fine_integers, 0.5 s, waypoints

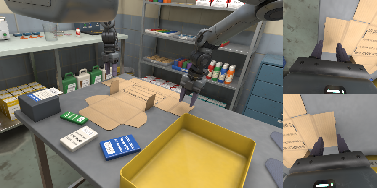R 439 -236 54, -1 9 -100, 2 -100 -9, 44. L 432 257 53, 0 -10 -100, 1 -100 10, 44. Base. Camera -306 -511 451, 73 52 -45, 61 -79 7
43851,-23634,5368,-30482,-239,88,4427,43156,25719,5346,30439,194,-77,4438,0,0,0

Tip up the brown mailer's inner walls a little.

44017,-24416,4969,-30538,-249,47,4419,43201,26551,4947,30564,183,-47,4438,-10,13,-2
